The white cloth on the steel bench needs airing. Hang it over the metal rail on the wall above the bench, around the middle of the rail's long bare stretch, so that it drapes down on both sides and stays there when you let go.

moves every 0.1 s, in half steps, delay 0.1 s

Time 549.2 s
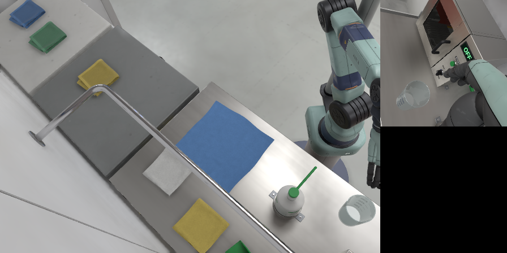C564 R599741325500600500501500400096t515488623i521606624m504606625r487607622l472604602e587718444

hold
R489500502500502500500
R472502507500504500500t500501500i500499500m500499500r500499500l500499500
R447502515500508500500t500504501i500498501r500498500l500499501
R425504521500510500500t500514503i500493502m500496500r500496500l500497502
R404504528498512500500t500502501i500497501m500496500
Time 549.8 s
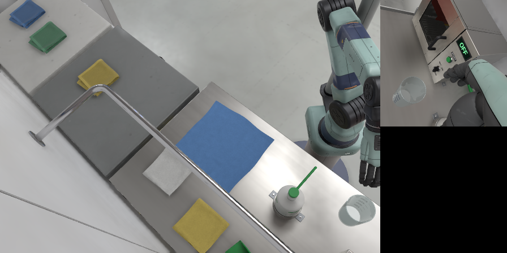C564 R593741327500600500498500400096t515490624i521604625m504606625r487605622l472603603e587719445

R389504533498516502500t500501500m500499500r500499500l500501500
R380506536498518502500t500500499i500499500m500500501r500497500l500498501e497518526
R378506535500518502500t500512502i500494502m500498501r500495500l500496502e494516521
R378508535500516500500t500503500i500496500m500496500e481518517
R378510535500516502500r500496500l500498501e481518515
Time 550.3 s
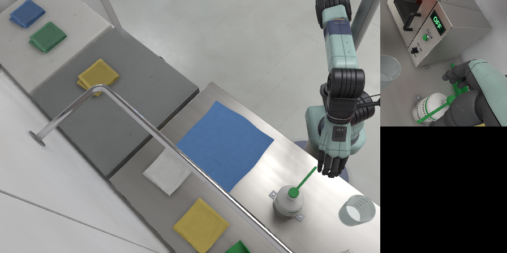C564 R568742334500600499485499401085t515499625i521598627m504602626r488599622l472598606e586723451

R378514535498518502500m500497500r500497500l500499500e484514511
R378518533498518502500i500499499m500496500r500497500l500499501e490510508
R378522533498518502500t500500499i500497500m500496500r500496500l500498501e491508505
R380526534500516502500t500503500i500496500m500496500r500496500l500499501e487506502
R382530534500516502500t500504500i500496500m500496500r500496500l500498501e486506500
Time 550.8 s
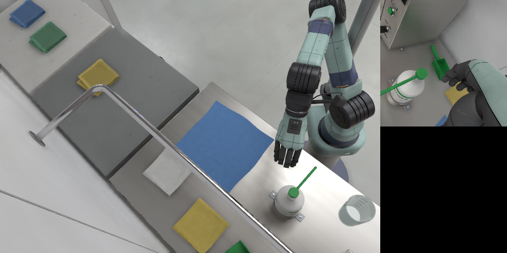C564 R541746342499600498473498404083t515497625i521594626m504596626r488594622l472595607e583726454

R382534534500516502500t500504500i500496500m500496500r500496500l500497501e482506499
R382538534500518502500t500504500i500496500m500496500r500496500l500497501e478508498
R385542532498518502500t500504500i500496500m500495500r500496500l500497501
R387546531498516502500t500504500i500496500m500495500r500497500l500497501
R387550531500516502500t500504500i500496500m500495500r500497500l500497501
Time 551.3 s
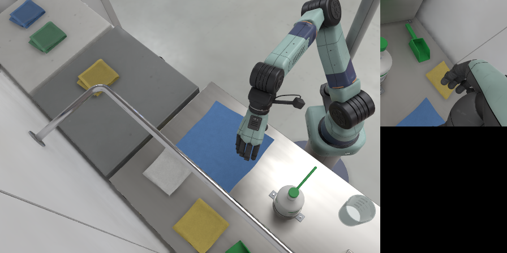C564 R515754350499600497460497408070t515503625i521588626m504590626r488588622l473590609e578728453

R389554531500516502500t500504500i500496500m500495500r500497500l500496500
R391558531500516502500t500504500i500496500m500495500r500496500l500496500
R393562532498516502500t500504500i500496500m500495500r500496500l500496500e454526498
R395564530500514502500t500504500i500496500m500496500r500496500l500497500e450530497
R395568530498514502500t500504500i500496500m500496500r500496500l500497500
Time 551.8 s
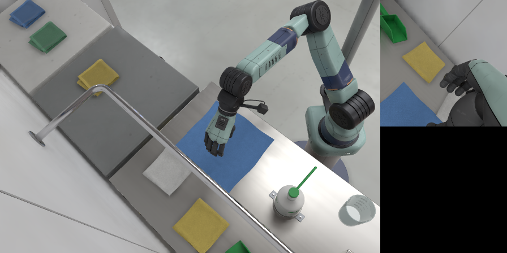C564 R490767357498600496450496414058t515509625i521582626m504582626r488583622l473584609e570731452

R399572529500514502500t500504500i500496500m500496500r500496500l500497500
R399576529500514502500t500504500i500496500m500496500r500496500l500497500
R404576526500514502500t500504500i500496500m500496500r500496500l500496500
R404580526500514502500t500504500i500497500m500497500r500496500l500496500
R406580526500514502500t500504500i500498500
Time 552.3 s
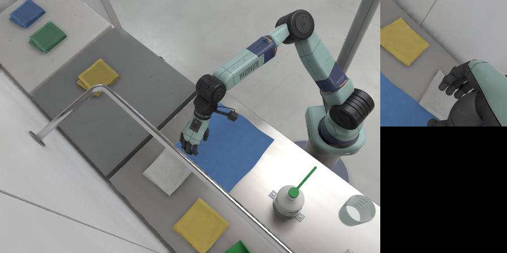C564 R468783364497600496441495420046t515515625i521576626m504576626r488577622l473579609e558739451

R412576525498512502500t500504499i500497499m500498499
R425566521498512502500t501513498i500492499m500496499
R440554518t500501500i501500500m500499500
R455540512500506502500i500502500m500501500
R470526509500504500500t499495501
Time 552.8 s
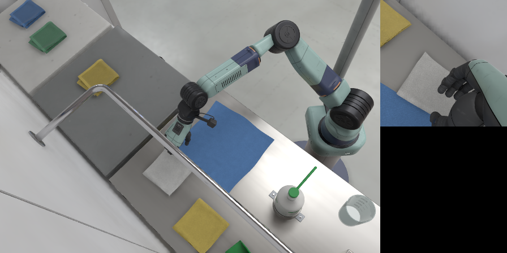C564 R451798369496600495434494425034t516523624i521571625m504573625r488575622l473577609e547748449

hold
hold
R500500500
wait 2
R497508495502500500500
R490518488505500497500
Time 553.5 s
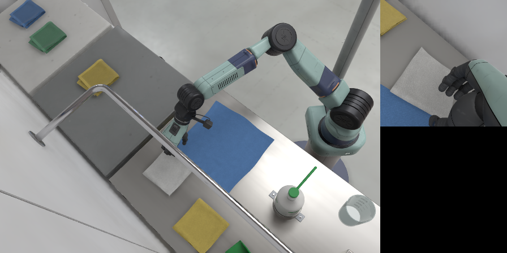C564 R448801370496600495433494426040t515520624i521574625m504575625r488575622l473577609e545750448

R483536479507500495500
R478552474510502492500
R480562474510502492500
R485562481509500494500
R492554490
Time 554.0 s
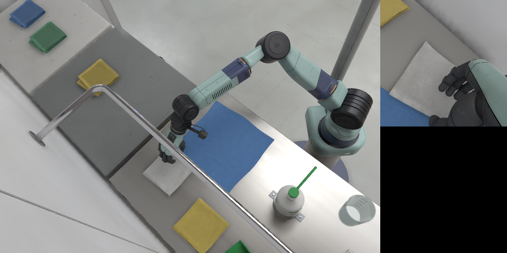C564 R444810365501600501433502426040t515520624i521574625m504575625r488575622l473577609e539753442

R497542495
hold
R500506500
hold
R500500502
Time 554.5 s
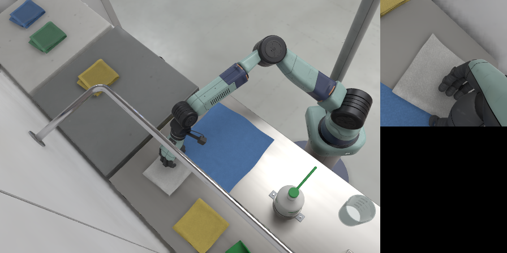C564 R444817364502600503433503426040t515520624i521574625m504575625r488575622l473577609e536756440

R500504502
R500508500
R500508500
R500508500
R500506500
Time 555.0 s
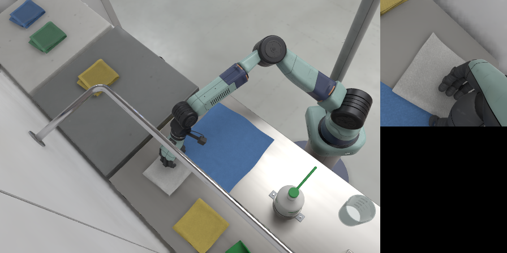C564 R443818364502600503433503426040t515520624i521574625m504575625r488575622l473577609e536756440

R500504500
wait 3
R500504500i500501501
hold
R500506500
Rm499500501
hold
hold
Ri501502500
hold
Rm500501500
hold
hold
R498506498m500501501
R492506490i500503501
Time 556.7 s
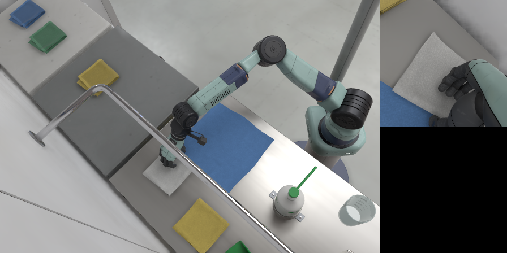C564 R443819364501600502433503426039t515519625i521574625m504574625r488575622l473577609e536756441

R483508481
R478508476m500502501
R478508474
R480510476498500502500i501503500
R483510479495500503500m500502500
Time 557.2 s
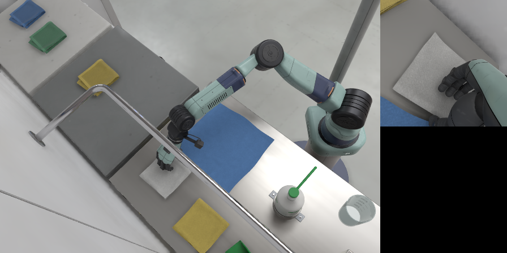C564 R440818361501600502433503426039t515519625i521574626m504574625r488575622l473577609e533758437

R485510483495500505500m500503500
R488508486495500505500i500504500
R492508488493500505500
R495508493493500503500
Rm500501501
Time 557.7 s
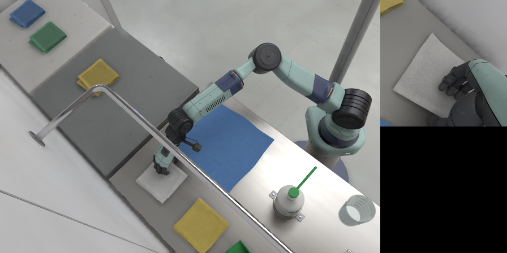C564 R437819357497600498433497426041t515519625i521576625m504575625r488575622l473577609e532760436

R498508498498500502500i500500501
Rt501503500i500498500m500500501
Ri500497500m500499500
Rt501504500
Rt501507500i500495500m500494500r500495500l500496500
R500508500i500495500m500494500
Ri500495500m500494500r500495500l500496500
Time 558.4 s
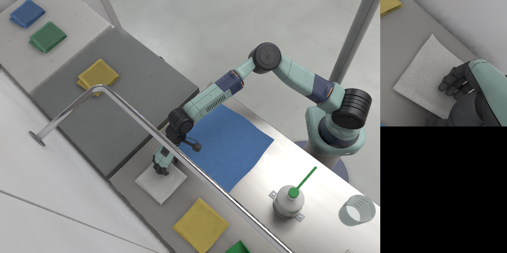C564 R436819357497600496433495426042t515517625i521574626m504574626r488574622l473576609e532761436

Rt500506500i500495500m500494500r500495500l500496500
R500506498t500506500i500495500m500494500r500495500l500496500
Rt500506500i500495500m500494500r500495500l500495500
Rt500507500i500495500m500494500r500495500l500495500
R500508500t500508499i500495500m500494499r500495500l500495500
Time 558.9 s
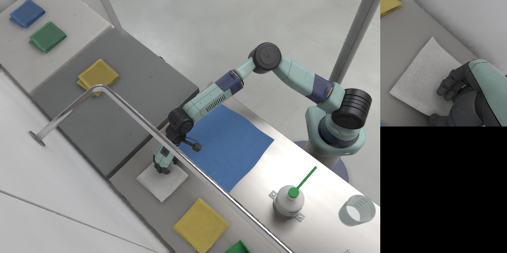C564 R436819357496600496433495426027t515523625i521565625m504565626r488565622l473569609e532761437

Rt500508499i500495500m500494499r500495500l500495500
Rt500508500i500494500m500494500r500495500l500495500
R500506500t500506500i500494500m500495500r500495500l500495500
Rt500506500i500494500m500495500r500495500l500495500
R500508500t500508499i500494500m500494500r500495500l500495500
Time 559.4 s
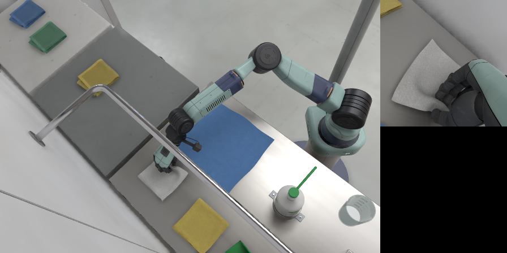C564 R436819357496600496433494426012t515530625i521558626m504557626r488558622l473562609e532761437

Rt500508499i500493499r500495500l500495500
Rt500508500i500493499m500494500r500495500l500495500
Rt501504499i500495499m500499499r500494500l500493500
Rt501511497i499494498m500496498l500493500
Rt502517494i499490496m500494497
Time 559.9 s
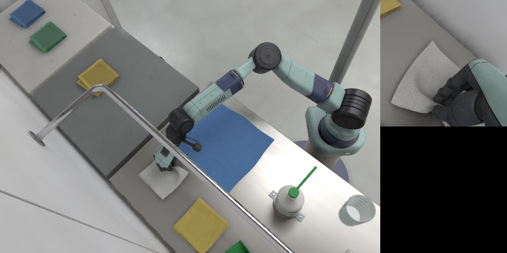C564 R436819357496600496433494426002t514534626i521552626m504552626r488550622l472554610e532761437

Rt502520493i499489496m500493498
hold
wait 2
Rt502519494
hold
Re494526511
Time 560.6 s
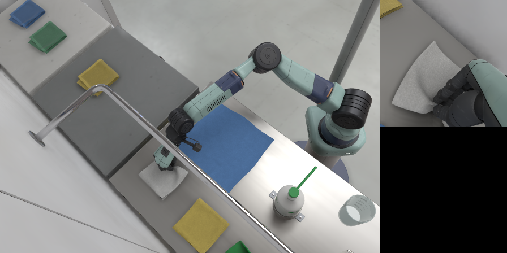C564 R436819357496600496433494426000t515536625i522550625m503550626r488547622l473548609e532761437

Re489550518
Re486566524
Re484572522
Re485576518
R502496502498500500500e491556517
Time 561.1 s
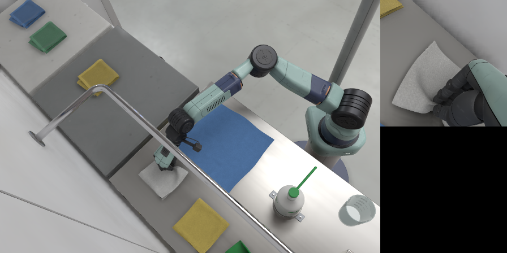C564 R436819357496600496433494426000t515536625i522550626m503550626r488547622l473548609e530770440

R505478507495500503500e501526516
R508450510493500507500e514498525
R512422512490502510500e521480530
R518400511485502514500
R524386514483502515500t502518494
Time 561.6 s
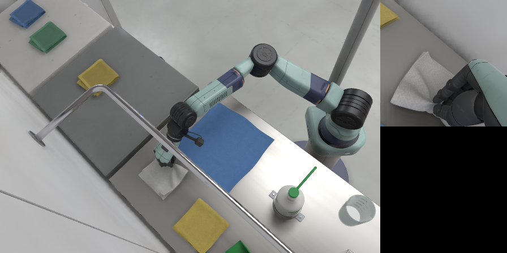C564 R438809358491599491433488427000t515537625i522550626m503550626r488547622l473548609e531775445

R533380510481500517500
R539378507481500517500
R546382502480500519500m501495498
R554386495480500519500e544470538
R561390488480502519500e544472538
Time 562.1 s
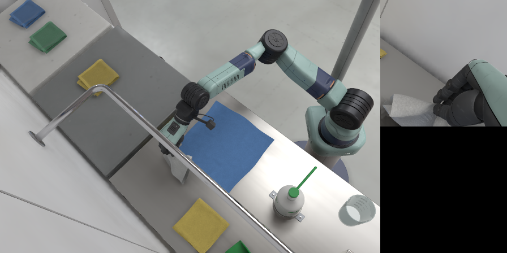C564 R445783359478595477435468430000t515538625i522550626m504549626r488547622l473548609e540767454

R568394484481502517500
R575400479481502517500
R579406475479500517500
R584410472478500519500
R586412471480500519500
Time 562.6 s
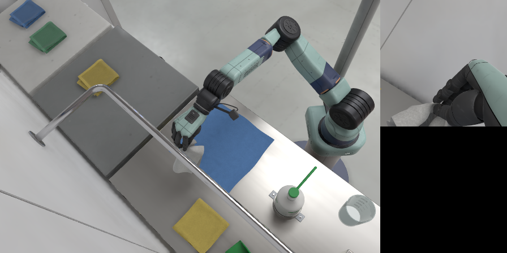C564 R461760354465586464440450437000t515538625i522550626m504549626r488547622l473548609e551759461

R587412469480502519500e560454519
R587414469481502517500
R585414468481502517500
R585412468481500517500
R583410470480500519500e572440496
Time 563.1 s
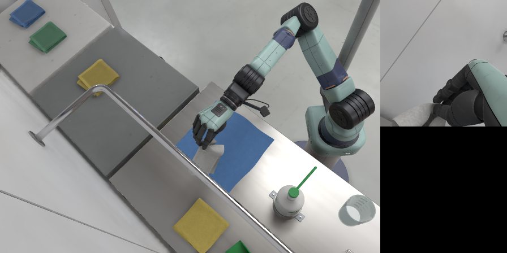C564 R480739347452574453448433447000t515538625i522550626m504550626r488547622l473548609e565748465

R578406471480500519500e575440491
R570402470478500519500e565446487
R562398470478500519500e545462486
R554392473478500519500e525474486
R545388475480502521500e517476483
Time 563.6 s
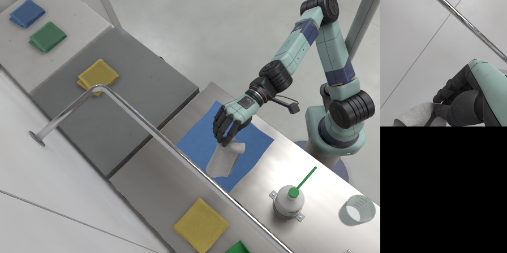C564 R495717340443559443459419459000t515538625i522550626m504550626r488547622l473548609e580736463

R534384478478502520500
R526382480480500521500
R515378484480500519500
R507378485480500519500
R500378486480500519500
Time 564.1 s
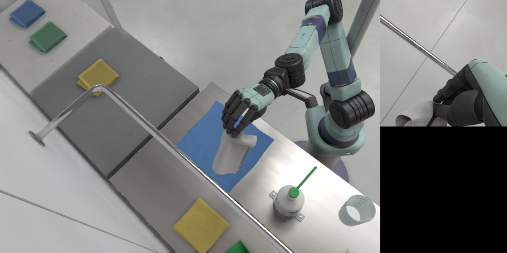C564 R502690335435540436472408472000t515538625i522550626m504550626r488547622l473548609e582730458

R494378489480500519500
R490386490483500517500
R489402492483500515500
R493422493488500512500
R492442497490500508500
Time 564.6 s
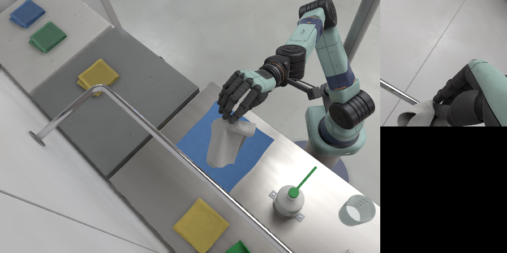C564 R500665332431522431484403484000t515538625i522550626m504550626r488547622l473548609e575727450

R496464497
R496484499495502503500
R500494498
hold
hold
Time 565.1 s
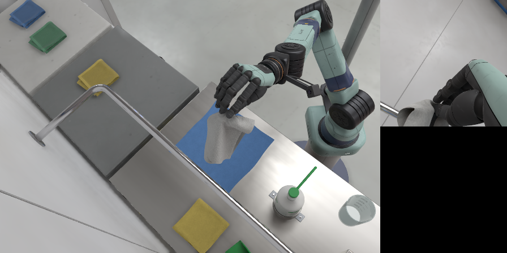C564 R499658331430518431487402488000t515538625i522550626m504550626r488547622l473548609e571726447

hold
hold
hold
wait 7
R493496493
R486492485
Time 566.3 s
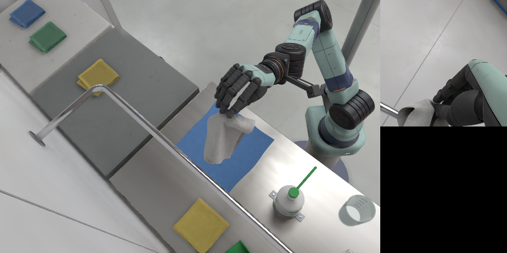C564 R499658331430517431487402488000t515538625i522550626m504550626r488547622l473548609e571727447

R475488471500498502500
R466484463
R457482454
R452478451498500502500
R448482448
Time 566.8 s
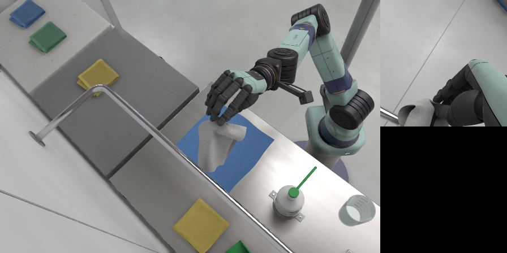C564 R493656325430517431488401488000t515538625i522550626m504550626r488547622l473548609e567724439

R447486446497500504500
R447492444
R445498444
R447504444
R446510448
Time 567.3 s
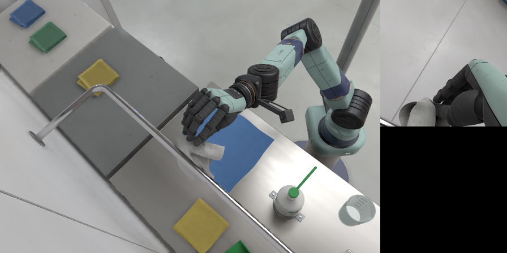C564 R482653313430515430490401489000t515538625i522550626m504550626r488547622l473548609e557724425

R451514453
R460516460
R471512468
R480510478498500502500
R488506488
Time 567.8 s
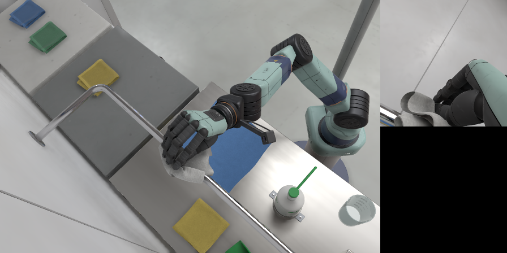C564 R472655303430515430490401489000t515538625i522550626m504550626r488547622l473548609e549727413

hold
R498500498
hold
hold
hold
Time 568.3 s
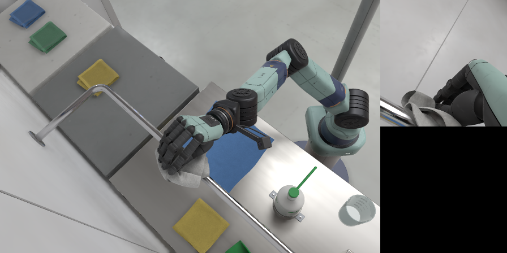C564 R470656301430514430490401490000t515538625i522550626m504550626r488547622l473548609e546730412

hold
hold
Rt502515495i498492497m500497498r499502500l499502500
Rt501504498i499506501m500506499r499508500l497509501
Rt501491499i500514500m500516499r500518501l499518501
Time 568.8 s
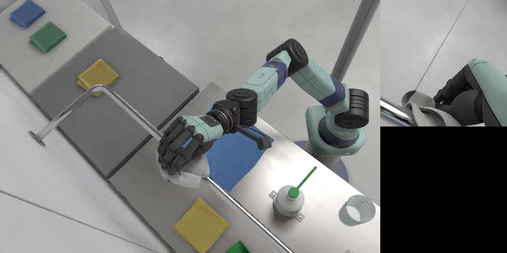C564 R470656301430514430490401490000t515538625i522550626m504550626r488548622l472549609e546730412

Rt501486500i500514500r500519500l500519500
Rt500483500i500517498m500514500
Rt500485500i500510499r500507499l501506499
Rt500486500l501504499
Rt500486500
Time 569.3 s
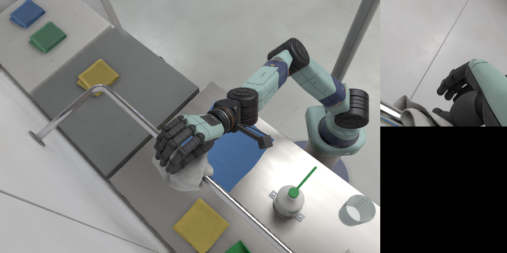C564 R471655302430514430490401490023t515530623i521569625m504568625r487568622l472569610e547729412

Rt500485501
Rt500484501
Rt500483501
Rt499483501
Rt499482501
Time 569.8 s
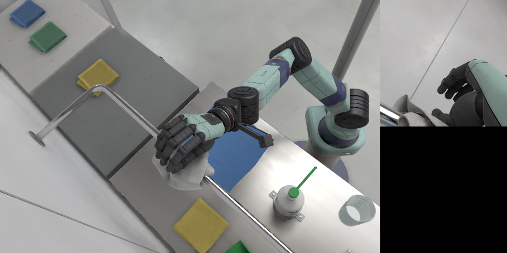C564 R471655302430515430490401490025t516529623i521569625m504569625r487569621l472572609e548728412

Rt499482501
Rt499481501
hold
Rt499480501
hold
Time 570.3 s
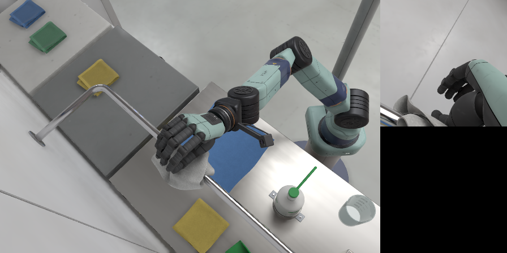C564 R471655302430515430490401490027t515527623i521569625m504569625r487569621l472572609e549727412

Rt500480501
R489510494t500481501
R484510489
R478510484
R475510479t500484500
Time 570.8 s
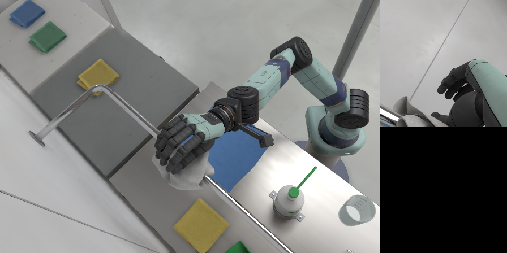C564 R471655302430515430490401490031t515524624i521569625m504569625r487569621l472572609e549727411

R472510477e481514472
R470510474e477516470
R472512477t501486500e472522473
Re463530479
R480512484496498501500
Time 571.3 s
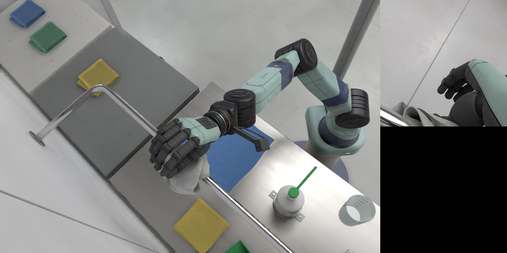C564 R468654299429516431490401488032t515522625i521569625m504569625r487569621l472572609e552724407

Rt500488500
Rt500489500
hold
Rt499490500
hold
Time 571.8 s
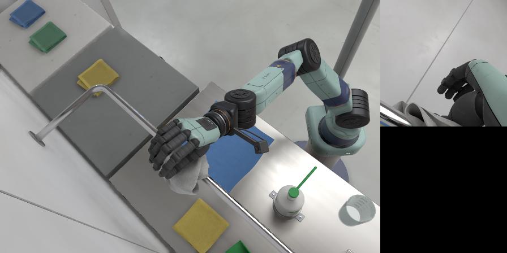C564 R468655299427516433490401486032t516522625i521569625m504569625r487569621l472572609e553722406

hold
Rt499490500
hold
hold
Rt499490499
